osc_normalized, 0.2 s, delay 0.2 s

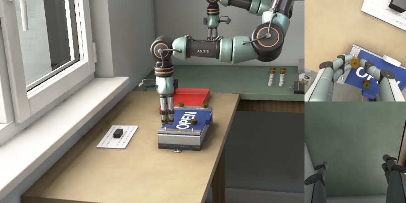R 435 -386 159, 0 0 -100, 0 100 0, 126, tips 0 -75 146, 12 74 147, -12 74 147. L 463 465 99, 0 0 -100, 37 -93 0, 15, tips 0 19 145, 12 -13 147, -12 -14 147. Base. Camera 71 1970 664, 27 -91 -31, -96 -26 -5

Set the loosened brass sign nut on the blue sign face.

[0.000, 0.000, 0.000, 0.000, 0.000, 0.000, -1.00, 0.000, 0.000, 0.000, 0.000, 0.000, 0.000, 0.000, 0.000, 0.000, -0.022, -0.095, 0.001, 0.001, 0.000, -0.636, 0.99, 0.000, -0.006, -0.003, 0.000, 0.006, -0.003, 0.000, 0.006, -0.003, 0.000, 0.000, 0.000]
